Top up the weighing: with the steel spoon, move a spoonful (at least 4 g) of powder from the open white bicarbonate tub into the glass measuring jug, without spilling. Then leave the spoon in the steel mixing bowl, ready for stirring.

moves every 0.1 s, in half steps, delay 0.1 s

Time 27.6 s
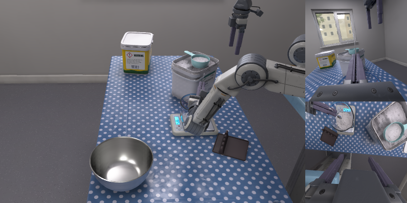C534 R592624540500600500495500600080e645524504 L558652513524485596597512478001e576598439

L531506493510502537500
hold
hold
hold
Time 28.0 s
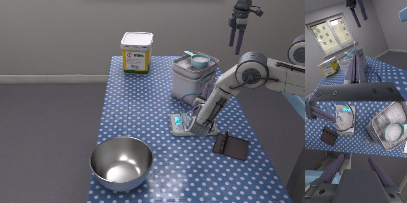C534 R592624540500600500495500600080e645524504 L563652511528485595592534478001e576596439

hold
L500500500
hold
hold
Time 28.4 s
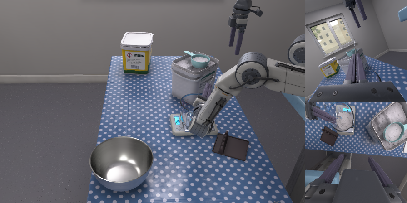C534 R592624540500600500495500600080e645524504 L563653511528485595591534478001e576597439

hold
hold
L501498499500500503500
L504494496497504511500
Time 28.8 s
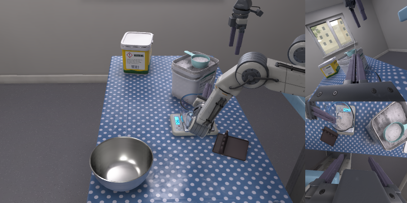C534 R592624540500600500495500600080e645524504 L563653511528485595591534478001e576597439

L509490492496512522500
L516486482494522544500
L521486473490532563500
L522494459485538576500
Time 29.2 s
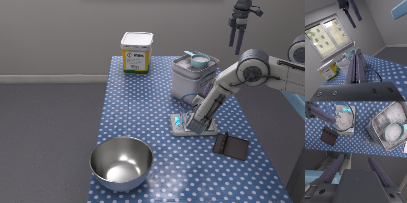C534 R592624540500600500495500600080e645524504 L565651509538494592581549469001e576592437

L518506446482544581500
L509522432479546584500
L497534422478548585500
L484546411475548582500
